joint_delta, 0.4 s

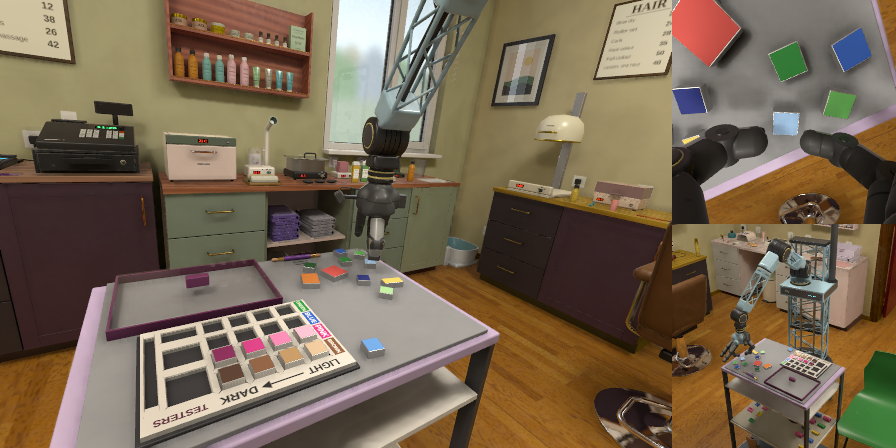R joints -10 54 -20 89 24 40 19, 801 -52 46, 1 -1 -100, 76 -65 1, 28, tips 0 -26 158, 30 122 159, 0 24 160, -30 125 157. Torso joints 547. Base. Camera 301 490 329, 73 -62 -28, -62 -78 8

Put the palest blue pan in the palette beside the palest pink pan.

R504515504492503491500501t500500500i500503497m500500500r500499501 B500500500
